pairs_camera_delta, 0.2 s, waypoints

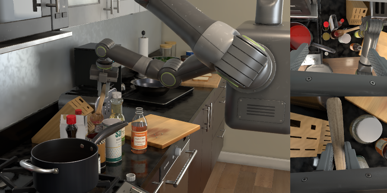R -176 -14 1852, -9 85 52, 99 11 0, 20. L -141 -361 1463, -30 81 50, 41 -37 84, 110. Camera 706, 1 -96 -26

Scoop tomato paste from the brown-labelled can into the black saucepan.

R: position x=+0 y=-9 z=+7 rotation rx=-8.8 ry=-0.1 rz=+0.3 grip=-20 | L: position x=+0 y=+0 z=+0
